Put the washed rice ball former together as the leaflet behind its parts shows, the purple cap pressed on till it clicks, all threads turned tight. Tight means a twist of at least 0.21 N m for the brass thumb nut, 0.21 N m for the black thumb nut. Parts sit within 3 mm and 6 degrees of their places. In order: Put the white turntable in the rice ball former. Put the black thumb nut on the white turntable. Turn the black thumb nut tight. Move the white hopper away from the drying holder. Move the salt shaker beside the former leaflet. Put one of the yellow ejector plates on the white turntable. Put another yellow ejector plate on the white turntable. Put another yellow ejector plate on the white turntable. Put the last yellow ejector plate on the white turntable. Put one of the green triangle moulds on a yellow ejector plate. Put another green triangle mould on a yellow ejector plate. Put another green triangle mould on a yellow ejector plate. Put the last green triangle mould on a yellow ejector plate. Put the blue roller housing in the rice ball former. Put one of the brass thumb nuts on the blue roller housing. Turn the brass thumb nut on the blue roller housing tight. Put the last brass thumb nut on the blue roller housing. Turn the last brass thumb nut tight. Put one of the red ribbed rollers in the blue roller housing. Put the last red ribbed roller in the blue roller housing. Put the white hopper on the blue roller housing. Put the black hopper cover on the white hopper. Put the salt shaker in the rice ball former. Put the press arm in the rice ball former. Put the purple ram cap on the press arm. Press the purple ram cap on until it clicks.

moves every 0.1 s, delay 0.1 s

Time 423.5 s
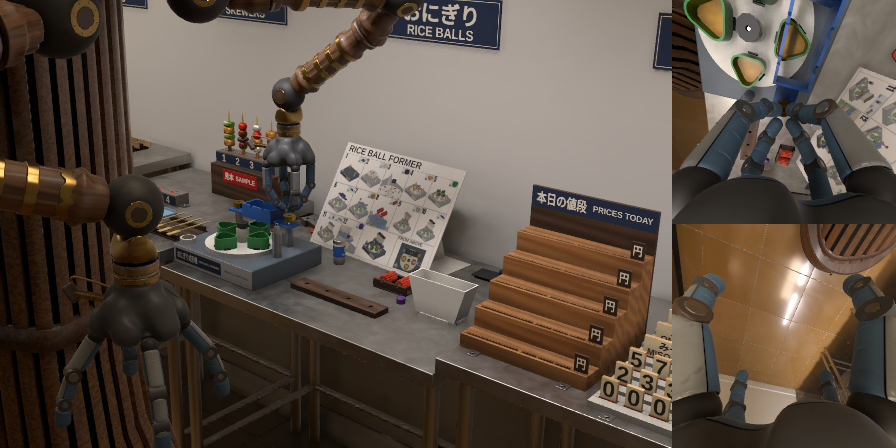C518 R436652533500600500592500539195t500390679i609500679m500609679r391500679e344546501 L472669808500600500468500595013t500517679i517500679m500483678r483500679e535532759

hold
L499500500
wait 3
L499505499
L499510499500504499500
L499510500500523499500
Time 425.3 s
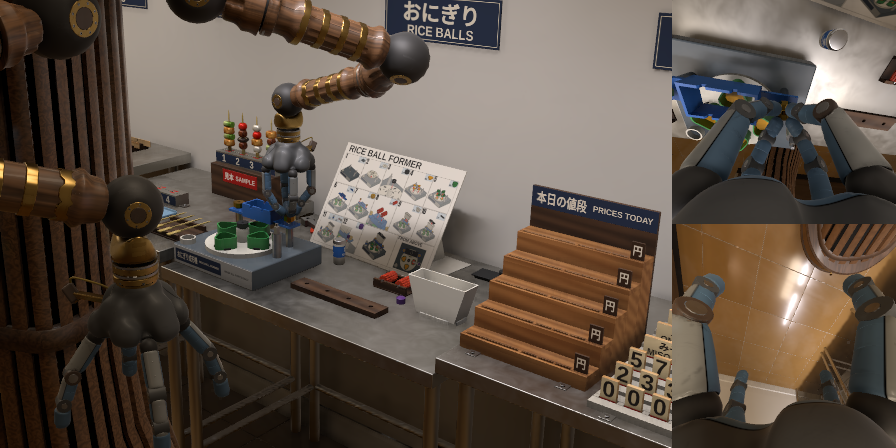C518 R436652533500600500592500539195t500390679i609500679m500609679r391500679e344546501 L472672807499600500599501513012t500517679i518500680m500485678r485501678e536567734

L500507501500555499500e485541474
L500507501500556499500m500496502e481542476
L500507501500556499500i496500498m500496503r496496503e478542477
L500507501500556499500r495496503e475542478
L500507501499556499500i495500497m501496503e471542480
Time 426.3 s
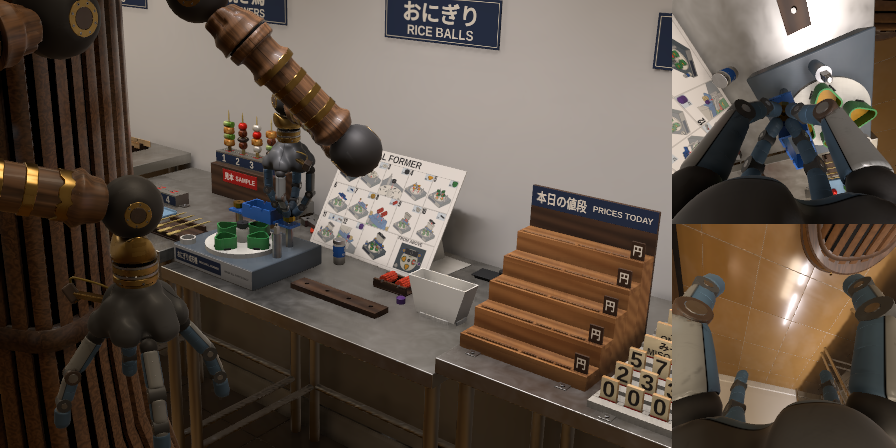C518 R436652533500600500592500539195t500390679i609500679m500609679r391500679e344546501 L472672807499600501459501409013t500517679i517500679m500484679r484500679e509611711

L499508501498556499500e451535494
L500508501498556500500i497500499e448533496
L500508501499556500500i502500501m502495502r494498502e446530498
L500505501499543500500i503500502e460520501
L500499501498521500500i503500502m502494503e487506503
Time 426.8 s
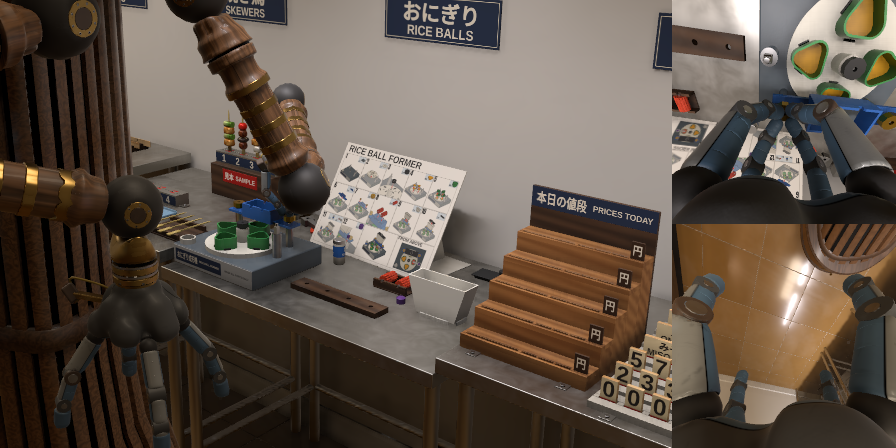C518 R436652533500600500592500539195t500390679i609500679m500609679r391500679e344546501 L472672807500600501400500492013t500517679i514500677m500484679r484500679e482630708

L500497500499492499500
L501498500500463499500m501498501r500501500e542479499
L500499501500447500500m499503498r504502498
L499499501499442501500m499504498e554465505
L499499501499442501500
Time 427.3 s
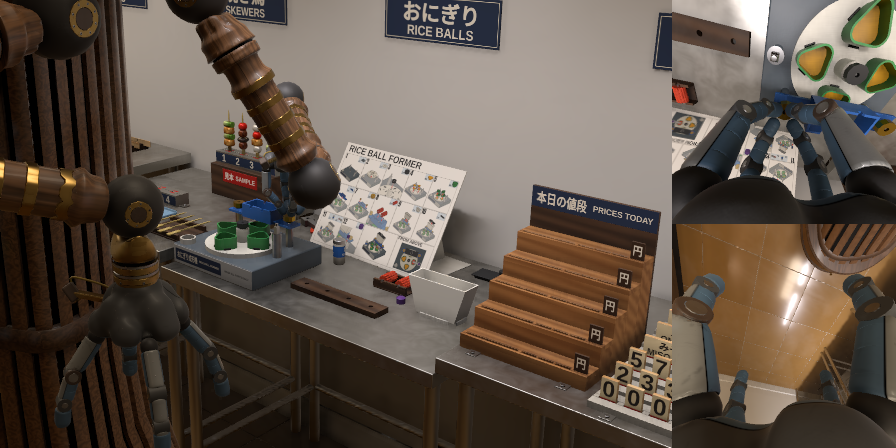C518 R436652533500600500592500539195t500390679i609500679m500609679r391500679e344546501 L472671807501600500407501463017t500517679i517500679m501479681r480499680e493624709

L499500501500442501500m499502499e547460509
L499500501500442501500
L499500501500442501500
L499500501500442501500e536458515
L500500501500444501500
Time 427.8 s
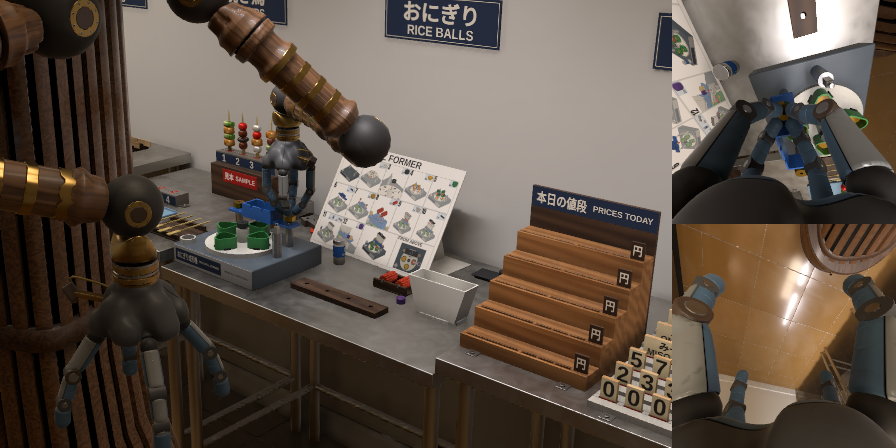C518 R436652533500600500592500539195t500390679i609500679m500609679r391500679e344546501 L472671807501600500493500400014t500517679i517500679m500483679r482499679e518602715

L500500501500445501500
L499500501500445500500e524459518
L499499501500446500500
L499499501500447501500
L499500500500447501500e514462519
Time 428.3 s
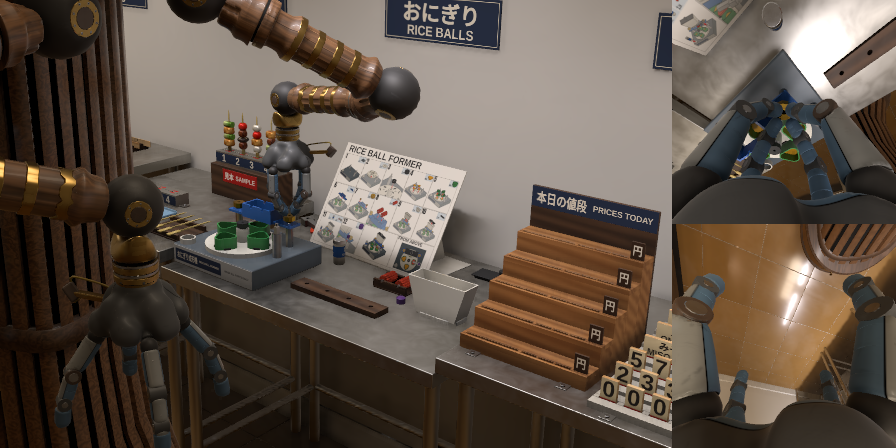C518 R436652533500600500592500539195t500390679i609500679m500609679r391500679e344546501 L472671807501600500585499447014t500517679i517500679m500483679r482499679e532579727

L500500500500447500500
L500500501500448500500
L499500501500448501500e507465521
L499499500500449501500
L499499500500464500500
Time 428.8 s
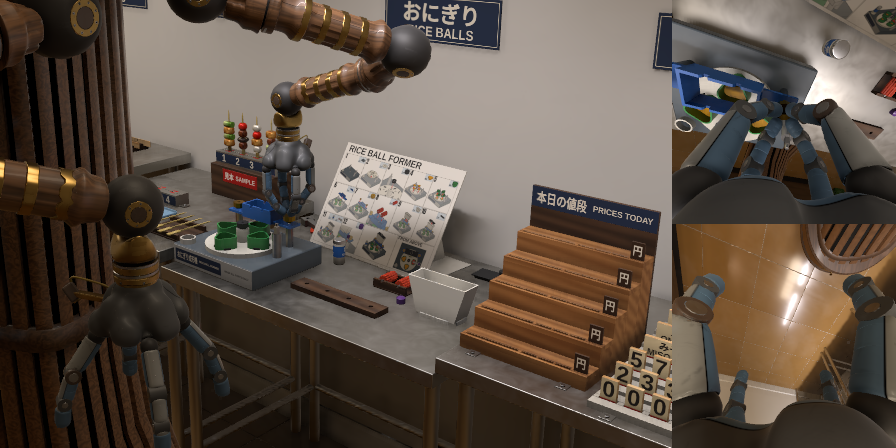C518 R436652533500600500592500539195t500390679i609500679m500609679r391500679e344546501 L472671807500600500589500545014t500517679i517500679m500483679r482499679e538559739

L499500500500485500500
hold
hold
L500499501500478500500
L499500501500455500500e499469523
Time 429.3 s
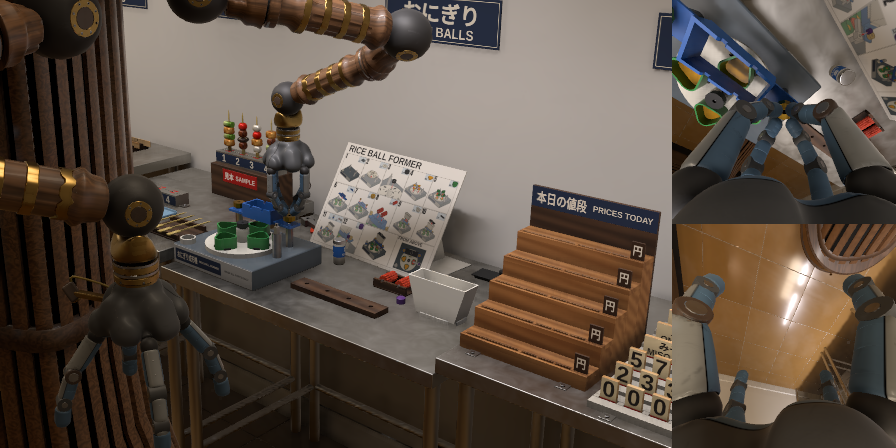C518 R436652533500600500592500539195t500390679i609500679m500609679r391500679e344546501 L472671807500600500570500571014t500517679i517500679m500483679r482499679e538554743

L499500501500448500500
L499500501499448500500
L499501500499448500500
L499502500500448500500e491471526
L499504500500468500500
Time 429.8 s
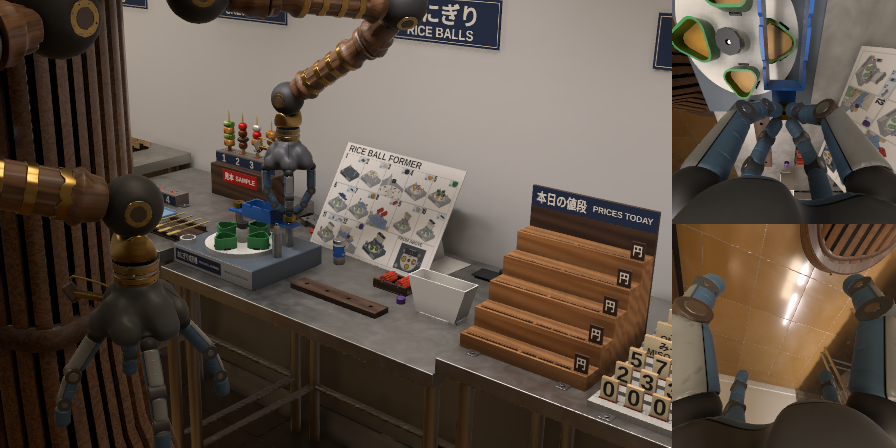C518 R436652533500600500592500539195t500390679i609500679m500609679r391500679e344546501 L472671808500600500483500598014t500517679i517500679m500483679r482499679e536537757

L499505500500511500500
L500507500500542500500
L500507500500553501500
L500507500500555500500i502500501m502499501r501499501e506538471
L500507500500554500500e503536473
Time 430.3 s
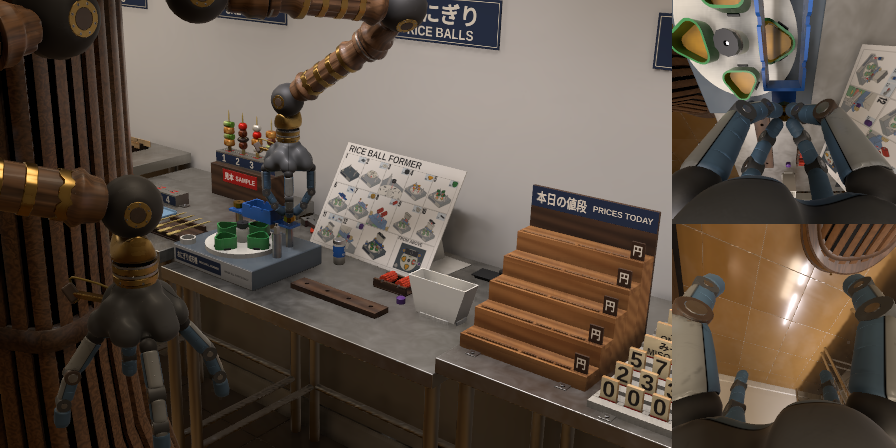C518 R436652533500600500592500539195t500390679i609500679m500609679r391500679e344546501 L472672807500600500505500600013t500517679i516500678m499484678r483501678e537542753

L499507500500554500500r500498501e501537473
L499507500500555500500e499539472
L499507501500554500500e496541473
L499507501500554500500e494541473
L499507501500554500500m502498501r498497501e491541474
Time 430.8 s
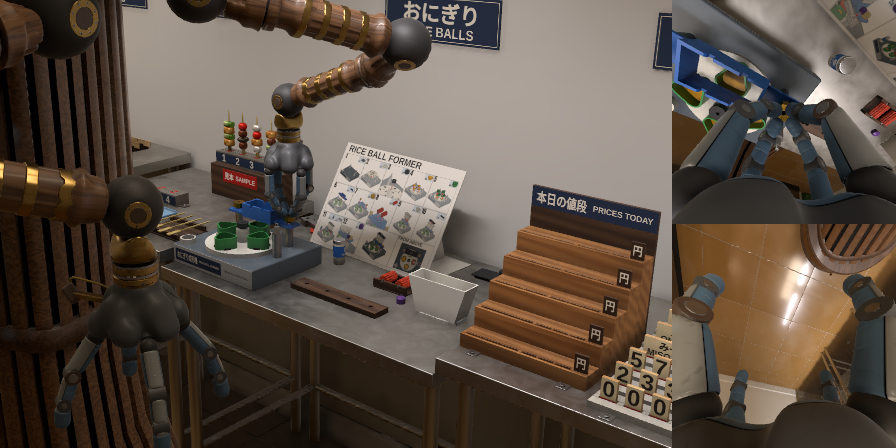C518 R436652533500600500592500539195t500390679i609500679m500609679r391500679e344546501 L472672807500600500588500548013t500517679i517500678m500484678r484501678e538560739

L499507501500555500500e488542474
L500507501499556500500e485543474
L500507501499557500500i502500501e482543475
L499507501499557499500m502497502r497497502e480543476
L499507501499557499500i502500502e476544477
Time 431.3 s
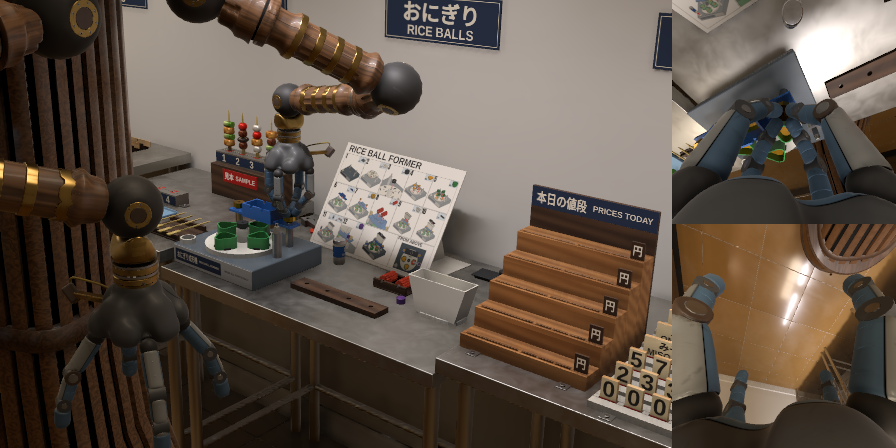C518 R436652533500600500592500539195t500390679i609500679m500609679r391500679e344546501 L472672807499600500586501449013t500517679i517500678m500484678r484500678e531581725

L500507501499557499500i502500502e473544478
L500507501499557500500e469543479
L500508501499558500500e465543480
L500508501499559499500r497497502e461543482
L500508501499560499500e456543485
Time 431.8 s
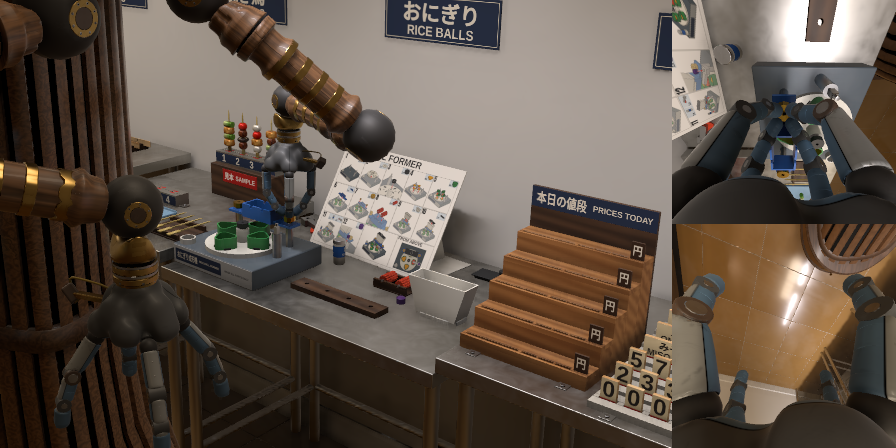C518 R436652533500600500592500539195t500390679i609500679m500609679r391500679e344546501 L472672807499600501496501400013t500517679i516500679m500484679r484500679e516604714

L500508501499560500500i503501502r496497502e452541487
L500508501499560500500m502497502e449539489
L500508500499560500500i504501502e446536493
L500508500499560500500e443533496
L500507500499554500500m503496502e448527499
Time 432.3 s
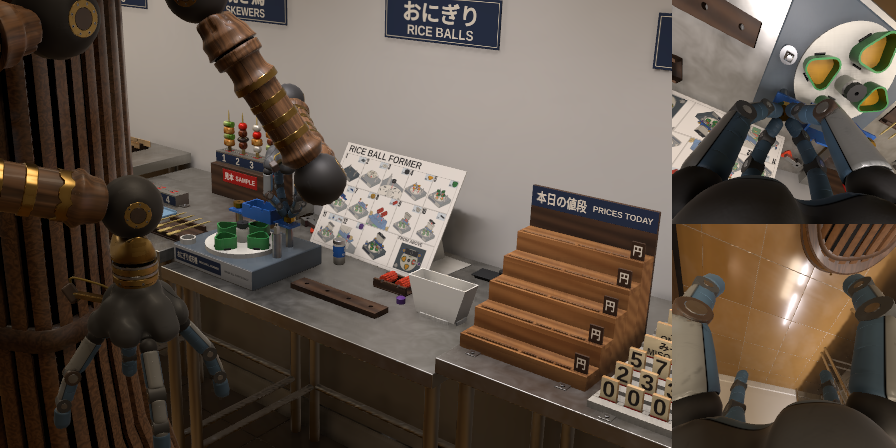C518 R436652533500600500592500539195t500390679i609500679m500609679r391500679e344546501 L472672807500600501408500460013t500517679i516500679m500484679r484500679e490625708

L500502500499532500500i505500502r496498502e473513501
L500497500499506500500e503498502
L501497501499476500500
L501499501499452500500i499500499m499500499r501501499e549474500
L500500500500443500500i497500499m498502499r503502499
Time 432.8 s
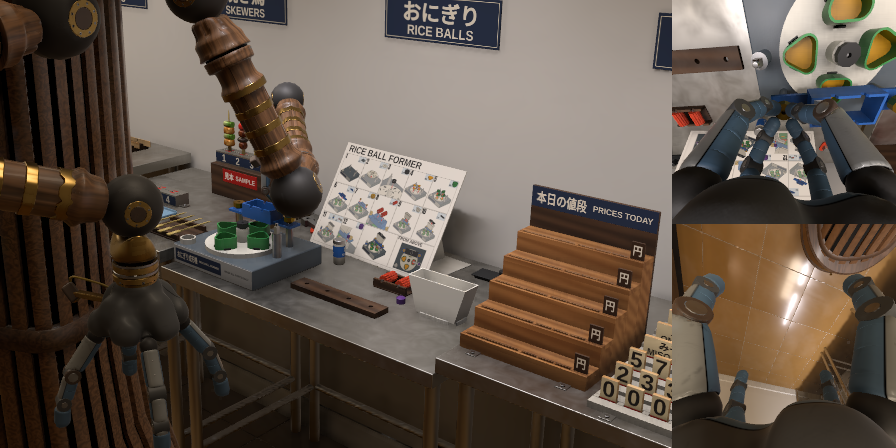C518 R436652533500600500592500539195t500390679i609500679m500609679r391500679e344546501 L472671808500600500400500492016t500517679i520500680m502480680r480498681e483629708

L499500500500443500500e553464504
L498500501500443501500m499502499r502501499
L499499501500442501500
L500499501500442501500e541458512
L499500501499443501500
